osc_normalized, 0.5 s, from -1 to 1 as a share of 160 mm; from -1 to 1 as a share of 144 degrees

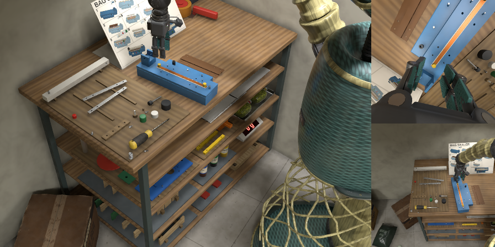R 673 -446 141, 0 0 -100, 27 96 0, 46. Base. Camera 601 1130 1276, -1 -71 -70, -100 1 0

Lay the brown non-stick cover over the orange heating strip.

[-0.617, -0.253, 0.014, 0.000, -0.003, -0.079, 0.17, 0.000, 0.000, 0.000]
